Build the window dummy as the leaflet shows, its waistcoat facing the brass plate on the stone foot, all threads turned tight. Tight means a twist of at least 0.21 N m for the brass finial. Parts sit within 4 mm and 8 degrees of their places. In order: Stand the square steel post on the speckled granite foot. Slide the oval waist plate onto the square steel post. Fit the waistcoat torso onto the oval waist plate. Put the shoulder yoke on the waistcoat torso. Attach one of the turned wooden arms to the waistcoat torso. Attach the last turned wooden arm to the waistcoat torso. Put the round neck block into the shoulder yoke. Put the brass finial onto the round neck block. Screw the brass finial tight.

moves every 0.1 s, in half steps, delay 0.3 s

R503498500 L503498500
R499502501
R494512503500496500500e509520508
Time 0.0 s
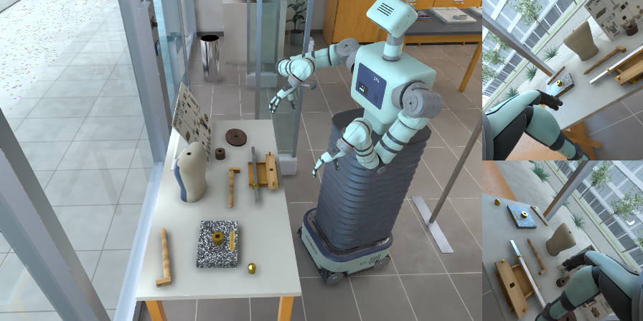C540 R547704583500600500405500468081t513490603i518589604m503590605e555690657 L582725504500600500595500532080t513510603i518411604m503410605e641739534

R486530509500492500500t500506501i500494501m500494500
R476548513500490500500t500511501i500489501m500488500 L501496501
R466564517499488501500t500511501i500488501m500488500
R461576520499484501500t500512500i500489500m500488500
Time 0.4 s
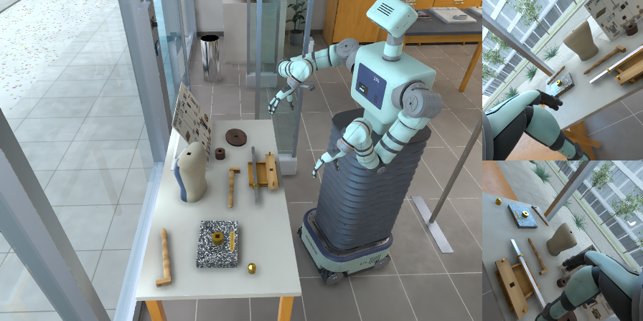C540 R545706583500600500406500466081t513490603i518589604m503590605e556692658 L582725504501600500595499532080t513510603i518411604m503410605e641739534

R459582522501482501500t500511500i500489500m500488500
R459582522500484503500t500512500i500489500m500488500
R461576520499484501500t500513500i500489500m500488500
R465568519499486501500t500505500i500498500m500499500
